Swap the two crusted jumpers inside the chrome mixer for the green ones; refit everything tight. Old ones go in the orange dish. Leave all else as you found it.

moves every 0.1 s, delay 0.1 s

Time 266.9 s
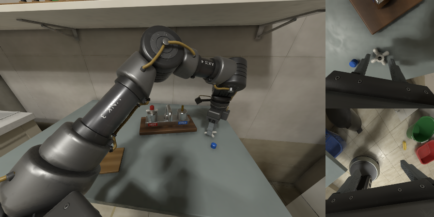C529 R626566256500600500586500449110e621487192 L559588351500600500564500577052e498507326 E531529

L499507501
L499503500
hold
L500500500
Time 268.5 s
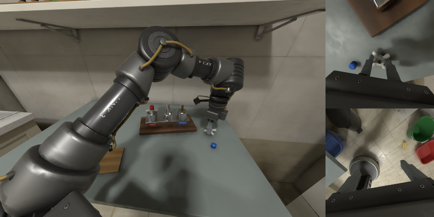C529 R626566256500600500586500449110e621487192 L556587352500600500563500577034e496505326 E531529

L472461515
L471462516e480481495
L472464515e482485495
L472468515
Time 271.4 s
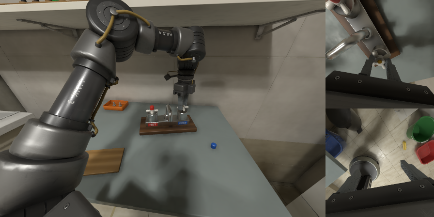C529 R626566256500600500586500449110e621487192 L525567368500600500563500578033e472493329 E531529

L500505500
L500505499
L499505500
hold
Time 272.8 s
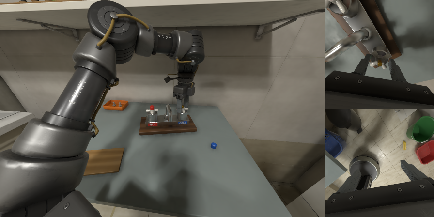C529 R626566256500600500586500449110e621487192 L525569368500600500563500578052e471495331 E531529

L504481493
L509489486
L518499477
L525509468500500500488
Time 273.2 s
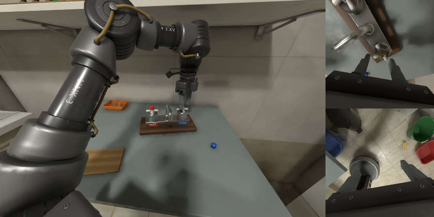C529 R626566256500600500586500449110e621487192 L528563365500600500563500578052e473492327 E531529

L530518462
L531523460
L531527461
L530529462
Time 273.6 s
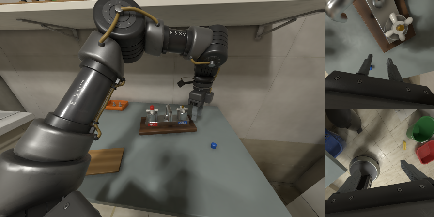C529 R626566256500600500586500449110e621487192 L540570350500600500563500578040e478494327 E531529

L529530461
L528529463
L522525471
L515519481
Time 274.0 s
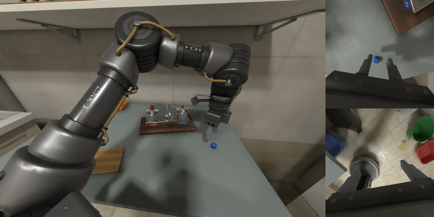C529 R626566256500600500586500449110e621487192 L551582334500600500563500578040e487500328 E531529

L507511490
hold
hold
hold
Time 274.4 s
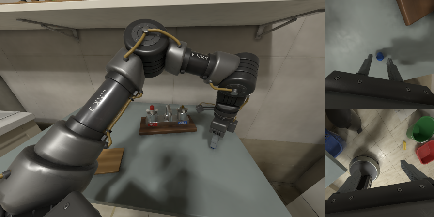C529 R626566256500600500586500449110e621487192 L554586331500600500563500578040e491503328 E531529

hold
L500504501
L499509501
L499512501
L500511500
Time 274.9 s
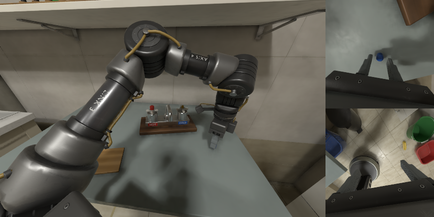C529 R626566256500600500586500449110e621487192 L554588331500600500563500578040e491504329 E531529

L500507500
L500503500
hold
L499501500500500500460
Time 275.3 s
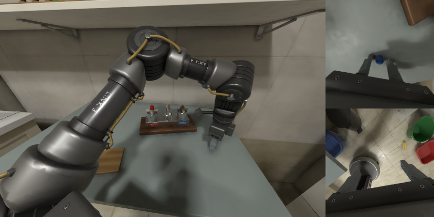C529 R626566256500600500586500449110e621487192 L554591331500600500563500578040e492505330 E531529

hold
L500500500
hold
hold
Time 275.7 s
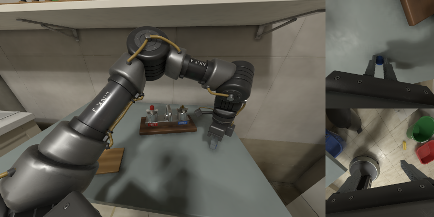C529 R626566256500600500586500449110e621487192 L554591331500600500563500578020e492506330 E531529

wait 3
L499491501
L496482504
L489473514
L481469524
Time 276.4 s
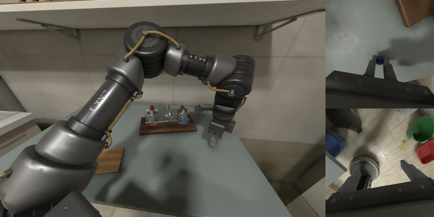C529 R626566256500600500586500449110e621487192 L552585333500600500563500578020e489502329 E531529

L475465533
L471465537
L470465539
L470466539
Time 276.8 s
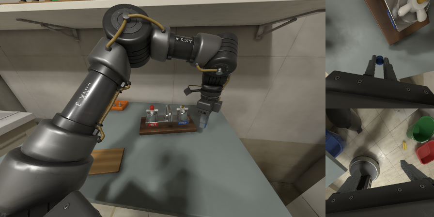C529 R626566256500600500586500449110e621487192 L543573346501600500563500578020e482497328 E531529

L469469539
L470475538
L473483535
L477491530
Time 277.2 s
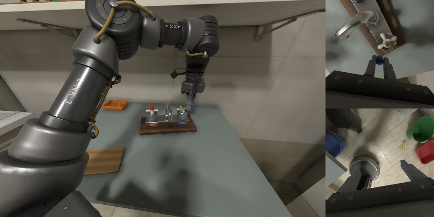C529 R626566256500600500586500449110e621487192 L531561361501600500563500578020e476492326 E531529

L485498520
L493502510
hold
hold
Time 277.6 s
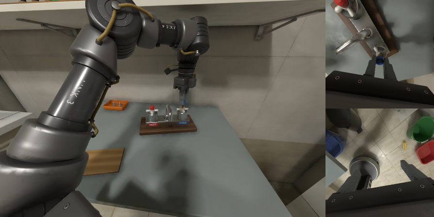C529 R626566256500600500586500449110e621487192 L525560368500600500563500578020e474492326 E531529

hold
hold
L500501500
L500502500
L499503500
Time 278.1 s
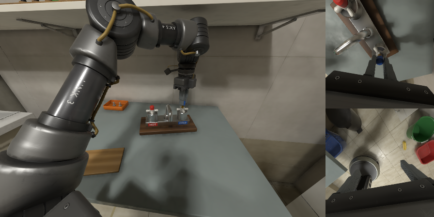C529 R626566256500600500586500449110e621487192 L525560368500600500563500578020e474492327 E531529

L499504500
L500505500
L500506500
L500505500
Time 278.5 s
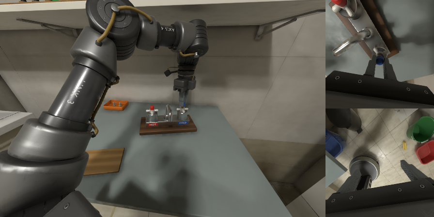C529 R626566256500600500586500449110e621487192 L525562368500600500563500578020e474492328 E531529

L500505500
L500505499
L500506499
L500505500
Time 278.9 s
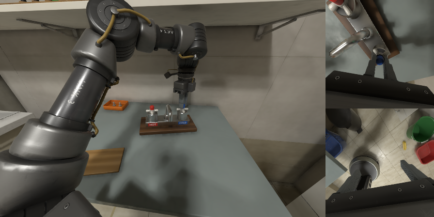C529 R626566256500600500586500449110e621487192 L525564368500600500563500578020e473493329 E531529

L500507500
L500509500
L500511500
L500513500
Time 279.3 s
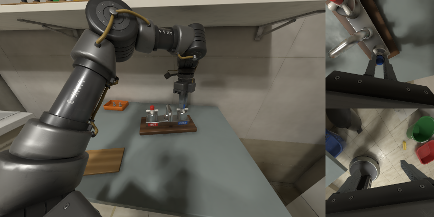C529 R626566256500600500586500449110e621488193 L525565369501600501563499578020e472494330 E531529

L500501501500500500500
L500501500
hold
L500501500500500500500
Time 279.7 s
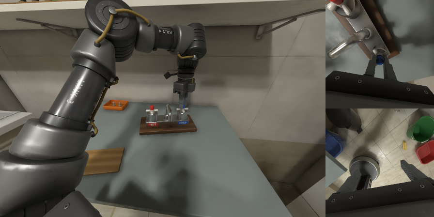C529 R626566256500600500586500449110e621487192 L525565368500600501563499578020e472493329 E531529

hold
hold
L500499499
L500498499
hold
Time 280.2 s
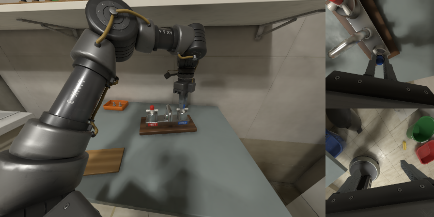C529 R626566256500600500586500449110e621487192 L525565368500600501563499578020e472493329 E531529

hold
L500498499500500500520
hold
hold
hold
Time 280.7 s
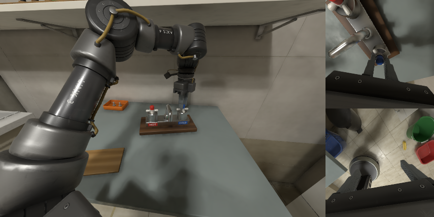C529 R626566256500600500586500449110e621487192 L525564368500600500563500578031e472493329 E531529

hold
L500500501
hold
hold
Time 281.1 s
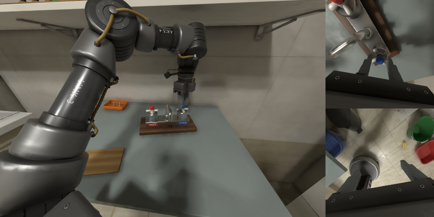C529 R626566256500600500586500449110e621487192 L525564368500600500563499578040e472493329 E531529

hold
L507499496
L517498490
L531496479
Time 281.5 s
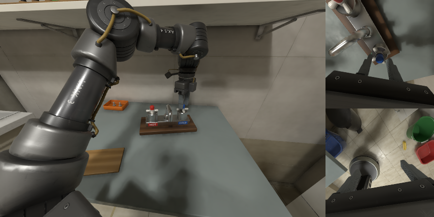C529 R626566256500600500586500449110e621487192 L527564367500600500563499578040e473493329 E531529

L540495470
L541494460
L535494454499500500540
L524494448499501500540e508490482
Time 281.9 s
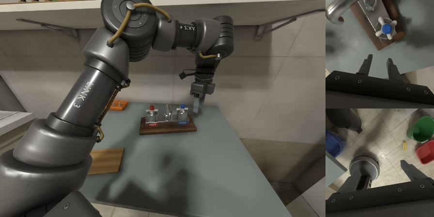C529 R626566256500600500586500449110e621487192 L543562352500600500563500578043e485492321 E531529

L515494444499501500540e499487484
L504494442500500500540
L497495445500500500539
L493496458
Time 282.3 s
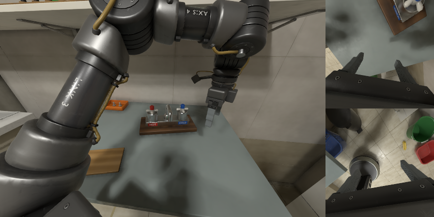C529 R626566256500600500586500449110e621487192 L547560332500600500563500578093e484488317 E531529

L493497472
L495498486
hold
hold
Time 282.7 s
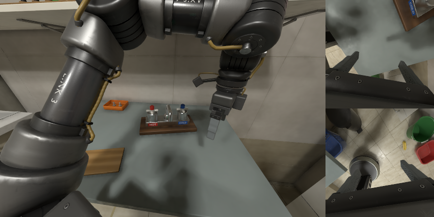C529 R626566256500600500586500449110e621487192 L545559321500600500563500578110e480486316 E531529

hold
hold
hold
hold
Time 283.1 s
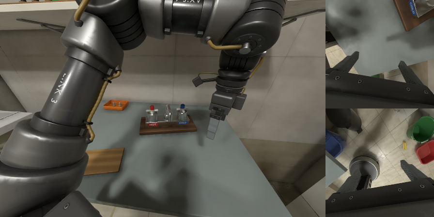C529 R626566256500600500586500449110e621487192 L545559322500600500563500578110e480486316 E531529

hold
hold
hold
hold
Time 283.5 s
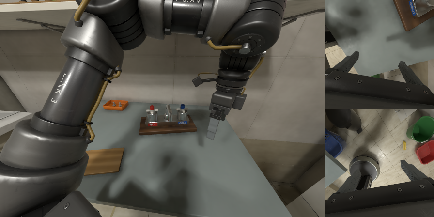C529 R626566256500600500586500449110e621487192 L545559322500600500563500578110e480486316 E531529

hold
hold
hold
hold
